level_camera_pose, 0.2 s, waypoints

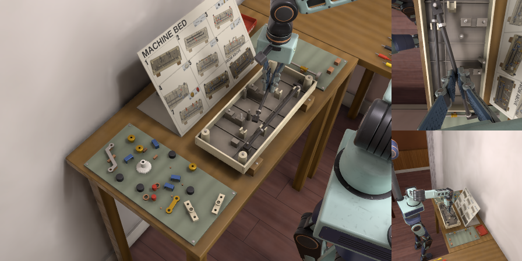R 206 969 908, 0 100 1, -92 0 38, 8. Base. Camera 1093, -1 79 61, 100 1 0
R552742477500600501408500538008 B500500500

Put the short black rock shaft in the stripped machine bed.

R547745469500600500415500552000
